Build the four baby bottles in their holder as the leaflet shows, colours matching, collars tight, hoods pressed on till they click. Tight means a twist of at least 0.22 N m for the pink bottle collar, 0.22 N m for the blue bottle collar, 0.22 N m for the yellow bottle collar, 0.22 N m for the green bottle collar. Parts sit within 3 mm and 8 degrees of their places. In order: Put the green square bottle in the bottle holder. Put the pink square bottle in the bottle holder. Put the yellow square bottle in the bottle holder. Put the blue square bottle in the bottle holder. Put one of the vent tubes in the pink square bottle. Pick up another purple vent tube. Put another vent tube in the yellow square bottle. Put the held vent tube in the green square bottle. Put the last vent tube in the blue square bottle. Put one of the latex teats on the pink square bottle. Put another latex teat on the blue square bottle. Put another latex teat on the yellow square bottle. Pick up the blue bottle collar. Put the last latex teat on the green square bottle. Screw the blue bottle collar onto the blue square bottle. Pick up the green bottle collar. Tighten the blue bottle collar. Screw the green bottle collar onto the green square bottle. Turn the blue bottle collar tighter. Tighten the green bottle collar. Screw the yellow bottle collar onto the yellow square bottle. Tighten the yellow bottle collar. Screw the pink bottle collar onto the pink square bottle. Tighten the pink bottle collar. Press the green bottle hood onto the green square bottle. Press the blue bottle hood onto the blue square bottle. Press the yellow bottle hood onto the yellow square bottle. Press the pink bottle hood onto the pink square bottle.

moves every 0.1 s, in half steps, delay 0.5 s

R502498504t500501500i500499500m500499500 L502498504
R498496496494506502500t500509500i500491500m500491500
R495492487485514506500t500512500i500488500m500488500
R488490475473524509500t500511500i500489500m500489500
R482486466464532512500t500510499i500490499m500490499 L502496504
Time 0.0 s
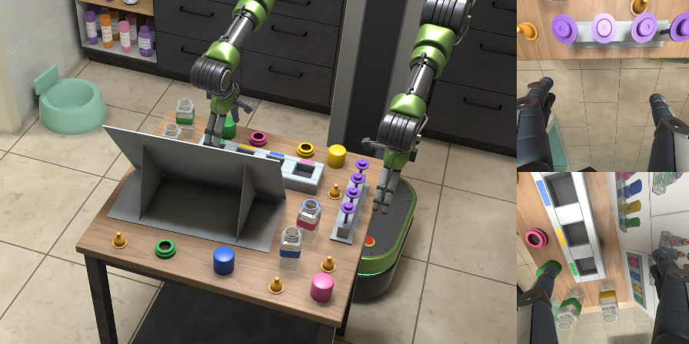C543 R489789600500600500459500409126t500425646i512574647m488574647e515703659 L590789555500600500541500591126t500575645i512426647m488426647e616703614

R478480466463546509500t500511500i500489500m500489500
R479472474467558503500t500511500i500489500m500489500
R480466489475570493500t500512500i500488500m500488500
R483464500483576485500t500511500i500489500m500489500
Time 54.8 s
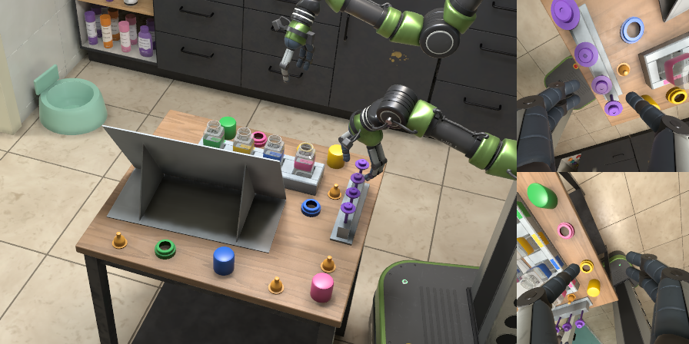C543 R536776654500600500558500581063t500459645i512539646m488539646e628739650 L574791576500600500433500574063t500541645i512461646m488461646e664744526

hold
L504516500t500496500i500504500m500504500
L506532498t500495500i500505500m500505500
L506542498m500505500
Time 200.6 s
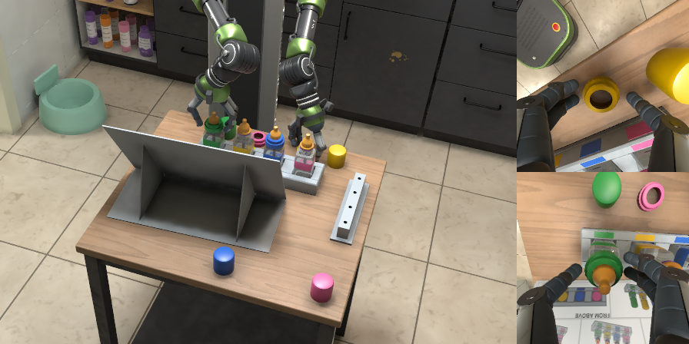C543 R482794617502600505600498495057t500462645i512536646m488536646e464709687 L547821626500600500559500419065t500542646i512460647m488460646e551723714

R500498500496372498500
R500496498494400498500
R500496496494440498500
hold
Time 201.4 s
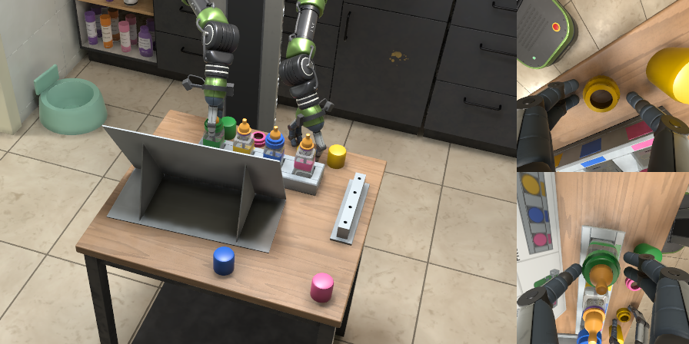C543 R482794617496600502500498600057t500462645i512536646m488536646e452720711 L546821626500600500559500419065t500542646i512460647m488460646e551723714

R500496502500502500500
R500496502500504500500m500495500
R500496502500512500500t500504500i500496500m500495500
R500498502500534500500t500504500i500496500m500495500
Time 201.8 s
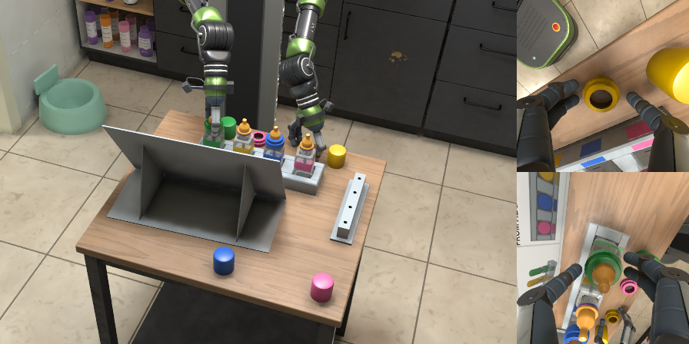C543 R482794616496600500489499599057t500462645i512536646m488536646e451721712 L546821626500600500559500419065t500542646i512460647m488460646e551723714

R498500502500562500500t500500501i500496500m500495500
R498500502500594500500i500501500m500499500
R498500502500620500500t500510498i500495499m500494499
R498498500500636502500t500520494i500487497m500487497
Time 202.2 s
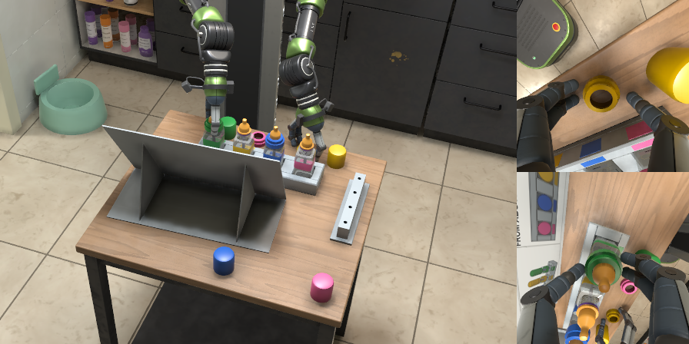C543 R482794616496600500491499600048t500467645i512532646m488532646e451721712 L546821626500600500559500419065t500542646i512460647m488460646e551723714

R498498498500642502500t500526490i500482495m500481494
R498498500500644502500t500524492i500482495m500480494
R498496502500644502500i500481495m500478494
R496496502500644502500i500480495
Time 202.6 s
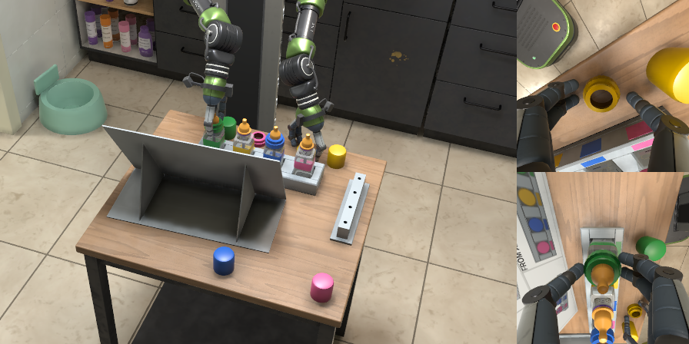C543 R482794617497600503530498595046t500467646i512529646m488530647e453720710 L546821626500600500559500419065t500542646i512460647m488460646e551723714

R496496504502642502500
R496496504502642502500
R496496504502644502500
R496496504502644502500
